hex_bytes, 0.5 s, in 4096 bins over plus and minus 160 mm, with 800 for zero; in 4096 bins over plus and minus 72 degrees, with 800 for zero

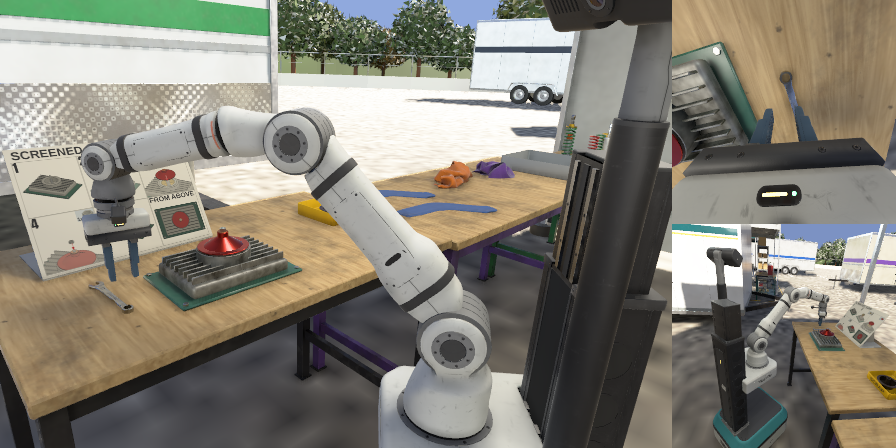R -408 395 835, 0 100 0, -83 0 -56, 30. Base. Camera 461, 1 32 95, 100 -3 0

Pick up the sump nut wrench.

8148BE9018018016DAB9B800800800
